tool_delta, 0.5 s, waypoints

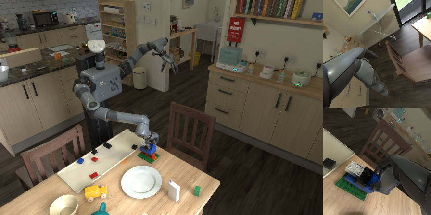R -66 987 1128, 0 100 0, 59 0 81, 31, tips 17 23 123, 26 70 124, 6 70 124, -14 43 57. L 60 674 1668, 1 100 0, -91 1 42, 96, tips 17 13 122, 29 -106 123, 6 -107 125, -18 -107 121. Base. Camera 1106, 0 52 85, 100 0 0

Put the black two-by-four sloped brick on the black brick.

R523493454500500490533t500482500i502520501m500520501r500498509 L500500500 B500500500
